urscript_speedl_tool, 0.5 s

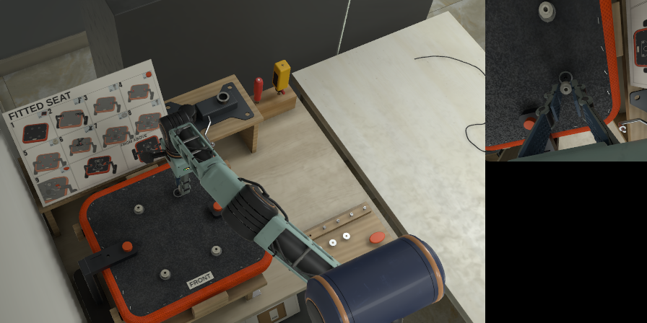R -120 1592 935, 1 100 0, -47 0 88, 21. Base. Camera 1865, 3 84 54, 100 -3 0

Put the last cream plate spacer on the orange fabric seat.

speedl(in_tool([0.013, 0.003, 0.008, 0.00, 0.00, 0.00]), a=5)
rq_move(233)
set_base([0.000, 0.000, 0.000])
